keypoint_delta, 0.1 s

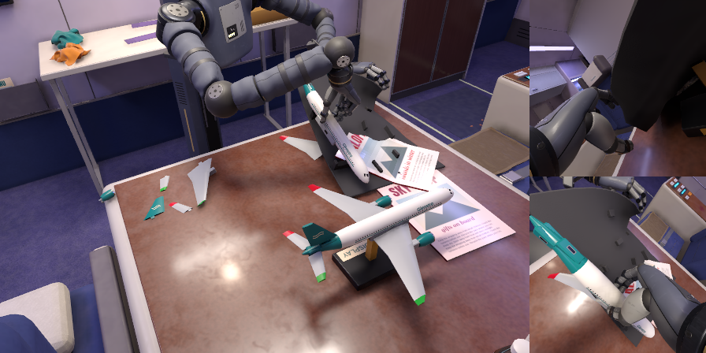R 147 573 969, -38 92 -8, 72 35 60, 31, tips 15 22 124, 23 70 126, 6 68 125, -10 43 55, -22 42 51. L 336 628 1219, 53 70 -47, -53 71 46, 74, tips 15 -2 124, 23 -91 125, 6 -91 125, -10 -40 66, -21 -39 59. Base. Camera 1444, -4 62 78, 100 7 0

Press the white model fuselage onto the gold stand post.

R498499500511506508489495490t504537486i497477492m500483493r500500500l500500500 L500500500502497498497504501t500500500i501500500m500500500r500500500l500500500 B500500500
